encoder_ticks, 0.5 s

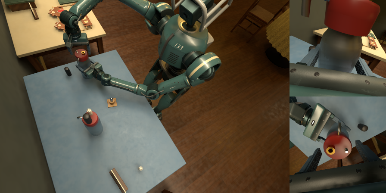R joints 117 35 -123 74 -64 82 141, 555 -255 1088, 0 0 -100, 94 -34 0, 88. L joints 43 -16 -45 50 97 -25 103, 559 -266 983, 37 -92 -8, -93 -37 0, 79. Torso joints 444. Base. Camera 625 421 1768, -35 -33 -88, -85 50 15
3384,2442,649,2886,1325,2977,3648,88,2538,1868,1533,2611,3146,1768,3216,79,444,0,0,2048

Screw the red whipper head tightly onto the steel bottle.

3361,2457,716,2883,1283,3018,3105,88,2538,1868,1533,2613,3145,1769,3215,68,444,0,0,2048
